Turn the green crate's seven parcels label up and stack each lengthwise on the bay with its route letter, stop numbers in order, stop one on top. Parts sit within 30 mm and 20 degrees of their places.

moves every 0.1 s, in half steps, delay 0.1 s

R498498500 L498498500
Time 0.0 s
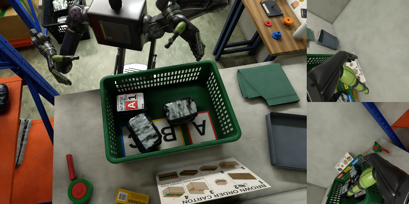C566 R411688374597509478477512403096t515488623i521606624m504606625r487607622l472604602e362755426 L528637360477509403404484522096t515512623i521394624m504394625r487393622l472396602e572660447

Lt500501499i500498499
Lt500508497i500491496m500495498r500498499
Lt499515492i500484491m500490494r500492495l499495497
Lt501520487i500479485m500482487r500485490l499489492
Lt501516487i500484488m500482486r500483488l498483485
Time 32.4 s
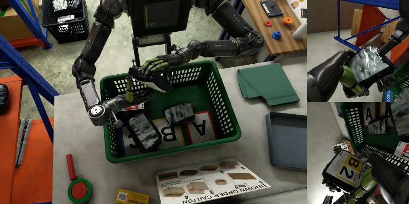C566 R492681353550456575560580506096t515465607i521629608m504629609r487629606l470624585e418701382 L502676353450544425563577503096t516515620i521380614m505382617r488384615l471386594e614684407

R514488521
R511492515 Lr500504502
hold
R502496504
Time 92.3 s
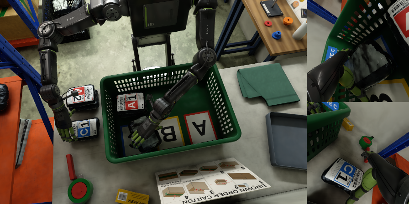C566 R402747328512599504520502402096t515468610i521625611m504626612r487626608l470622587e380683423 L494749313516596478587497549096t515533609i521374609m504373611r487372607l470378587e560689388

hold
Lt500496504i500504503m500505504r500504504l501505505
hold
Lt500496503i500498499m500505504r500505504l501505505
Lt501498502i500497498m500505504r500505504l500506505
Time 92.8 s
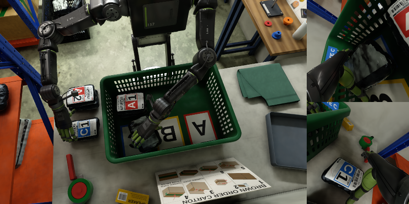C566 R402747328512599505519502402096t515468610i521625611m504626612r487626608l470622587e380683423 L494749313516596478587497549096t515530612i521375611m504376614r487375610l472383593e560689388

Lt500498501m500501500r500505504l500505504
Lt500498501r500505504l500506504
Lt500498501m500499499r500506504l500508505
Lr500501500
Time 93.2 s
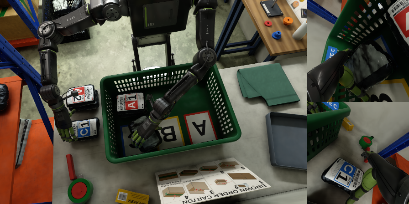C566 R402747328512599505520502402096t515468610i521625611m504626612r487626608l470622587e380683423 L494749313516596478587497549096t515528614i521372609m504378615r487380614l473393600e560689388

Lt500498501l499505503
Lt500497502l499505503
Lt500496503l500505502
Li500501500m500501500l500499499
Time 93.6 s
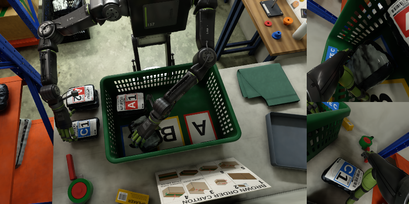C566 R402747328512599504520502402096t515468610i521625611m504626612r487626608l470622587e380683423 L494749313516596478587497549096t515524616i521372609m504377615r487381614l472401605e560689388

R502496502 Lt500490504i500506503m500504501r501501500l500482488
Lt501478507i500511506m500507502r501502501
Lt501469507i499513507m500509503r500503502
Lr500504502
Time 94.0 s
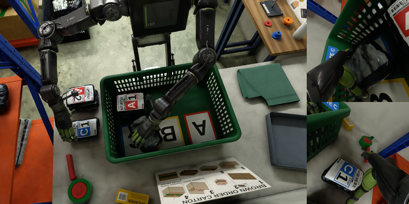C566 R402747328512599504520502402096t515468610i521625611m504626612r487626608l470622587e380684422 L494749313516596478587497549096t515520618i521376611m504380616r488381614l472391599e560689388

Lt501472506i500511505m500509503r500506502
Lt501473506m500510503r500506503
Lr500506502
hold
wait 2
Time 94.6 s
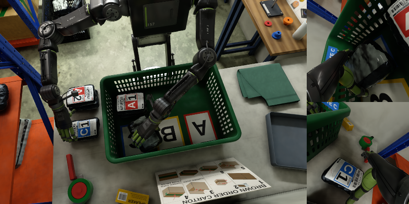C566 R402747328512599504520502402096t515468610i521625611m504626612r487626608l470622587e380684422 L494749313516596478587497549096t515518618i521378612m504380616r487381614l472384594e560689388

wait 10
R516484505505502490500t500496496i500504496m500504496r500504497l499503496 L500490502t500473507i500510505
R533470505512504481500 L500478502
R543458505516506475500 L502464500
R547454508518506470500 L504454502
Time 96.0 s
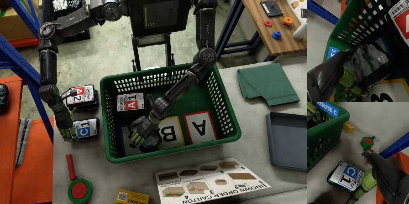C566 R407743328522597510518506402096t515464607i521629607m504630608r487630605l470623586e380684422 L494747313516596478587496549096t515517619i521377612m503380616r487381614l472384594e560688387

R547450512517506468500 L497444514498506502500
R545446512519506468500 L488438523497512506500e524472494
R545444514519506468500 L484434527495518508500
R545444514519506466500 L486434527493522511500
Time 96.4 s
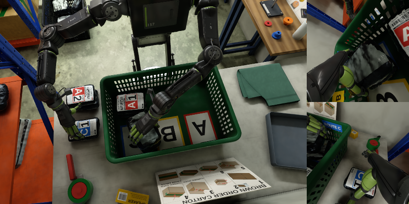C566 R416734330541589521516515402096t515464606i521629607m504630608r487630605l470624585e381685419 L493737315513596476589499545096t515517619i521377612m503379616r487381614l472384594e565683386

R543442516519504468500 L490434523489524513500t499473506i500510505m501510503r501506503e534480499
R542442517519504468500 L495434516487522513500
R542442517521504468500 L497436512485522513500
R542444517521502468500 L497440514485520513500t499474506r500508503
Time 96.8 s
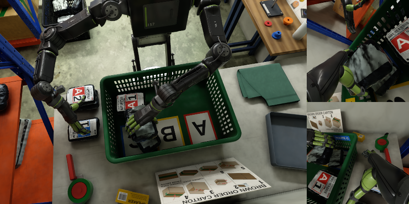C566 R427720333564570532518527405096t515464606i521629607m504630608r487630605l470624585e382686417 L489722319499594466596511527096t515517619i521377612m504379616r488380614l472384594e572679386

R540446517522502470500 L499440514483520513500
R540448517522502470500 L501440514481520514500
R539452515522500470500 L501444516481518514500
R539458515522498470500 L501446518481516514500
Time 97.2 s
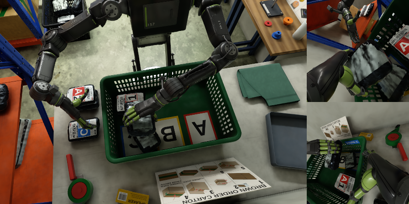C566 R436708337578548541524538410096t515464606i521629607m504630608r487630605l470624585e384687414 L488710321484588455597523510096t515517618i521377612m504379616r488381614l472384594e579679387

R539464513522498470500 L501446518481516514500
R541468511522498470500 L500446520479514514500
R541472509524498470500 L500448522477514514500e523504508
R539476509524496472500 L502448522477512514500e521506508
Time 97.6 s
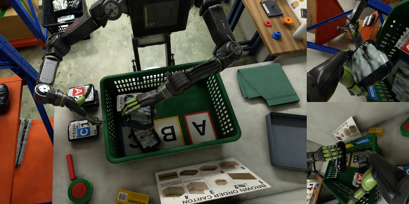C566 R445700339585522548534546418096t515464606i521629607m504630608r487630605l470624585e387692411 L487698324470577444594532494096t515517618i521377612m504379616r488381614l472384594e585681389

R539480509524494472500 L500448524477512514500e519508508
R537484507522494472500 L500452526477510514500t500474506i499509504e517510509
R537486505524494472500 L498452528477508514500e515512509
R536486503524494472500 L498452530475508514500e515510509
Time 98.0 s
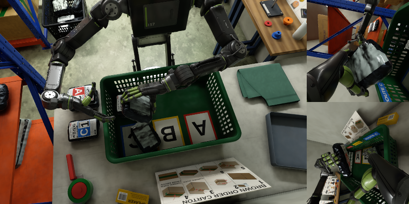C566 R453695340585495553548551429096t515464606i521629607m504630608r487630605l470624585e391697408 L487688328458563435590539480096t515517618i521377612m504379616r488381614l472384594e591682391

R536486503524494472500 L498454530475508514500
R534488503522494472500 L498458530477506512500
R534490501522492472500 L496460530479504512500
R534490501524492472500 L498460528479504512500
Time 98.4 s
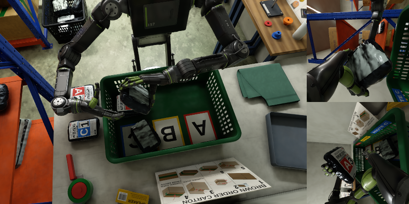C566 R460691340578468554562551440096t515464606i521629607m504630608r487630605l470624585e396704405 L485678334449546427585543468096t515517618i521377612m504379616r488381614l472384594e594685394

R532490501522492474500 L498466526481502510500
R530494500520492476500 L498468526483502509500
R526494500518492478500e539534491 L498470524485502509500
R522494500515494483500e542534493 L500474522487502507500
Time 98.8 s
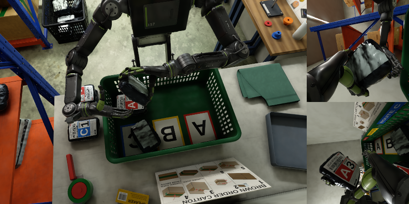C566 R466689339566445551575547453096t515464606i521629607m504630608r487630605l470624585e403710403 L484671339445531423581544460096t515517618i521377612m504379616r488381614l472384594e596687395

R514496501509498489500e528522496 L499486514492502505500
L501492508
R500496504500500500500 Lt498474506r500509504
R500496504
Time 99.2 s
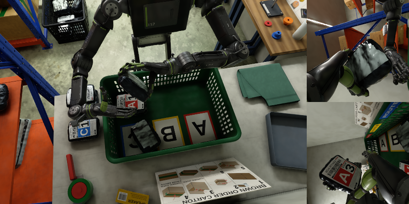C566 R468688339561438549579544457096t515464606i521629607m504630608r487630605l470624585e409715402 L484668341443526422579544457096t515517618i521377612m504379616r488381614l472384594e596688396

hold
hold
R506494503494496504500i500500501m500500501l500501498
R510488505487492507500
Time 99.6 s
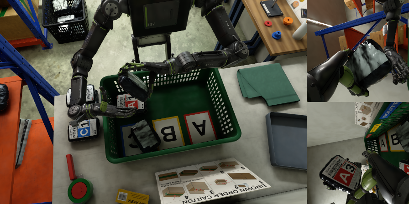C566 R468688339561439550579544457096t515464606i521630607m504630608r487630605l470624585e409715402 L484668341443526422579544457096t515517618i521377612m504379616r488381614l472384594e596688396

R511484507483488509500
R513484507481488512500
R513482507477486512500l499502497
R515478509477484512500
